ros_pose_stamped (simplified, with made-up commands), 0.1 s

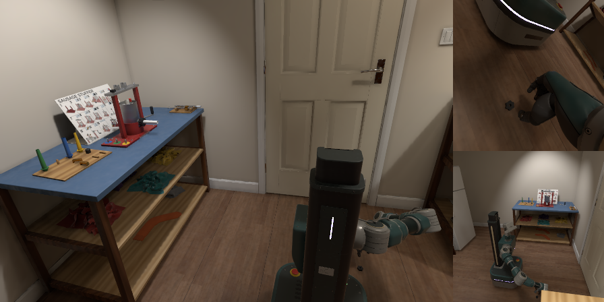R 455 -239 127, 0 0 -100, -60 80 0, 30, tips 15 16 125, 15 78 125, 6 44 74, -10 40 66, -21 39 60. Base. Camera -831 58 1349, 85 31 -43, 32 -95 -7
pose: {position: {x: 0.4549, y: -0.2389, z: 0.1271}, orientation: {x: 0.316, y: -0.949, z: -0.001, w: 0.000}}
gripper: {position: 0.0295}
thumb: {thumb_x: 0.0148, thumb_y: 0.0160, thumb_z: 0.1245}
index: {index_x: 0.0151, index_y: 0.0775, index_z: 0.1252}
middle: {middle_x: 0.0061, middle_y: 0.0436, middle_z: 0.0745}
ring: {ring_x: -0.0102, ring_y: 0.0403, ring_z: 0.0661}
little: {little_x: -0.0212, little_y: 0.0392, little_z: 0.0599}
base: {forward: 0.0000, left: 0.0000, turn_left: 0.000}

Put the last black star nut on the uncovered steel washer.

pose: {position: {x: 0.4515, y: -0.2350, z: 0.0824}, orientation: {x: 0.312, y: -0.950, z: -0.004, w: -0.001}}
gripper: {position: 0.0293}
thumb: {thumb_x: 0.0149, thumb_y: 0.0163, thumb_z: 0.1242}
index: {index_x: 0.0149, index_y: 0.0776, index_z: 0.1250}
middle: {middle_x: 0.0061, middle_y: 0.0439, middle_z: 0.0745}
ring: {ring_x: -0.0103, ring_y: 0.0402, ring_z: 0.0662}
little: {little_x: -0.0209, little_y: 0.0393, little_z: 0.0600}
base: {forward: 0.0001, left: 0.0002, turn_left: 0.001}
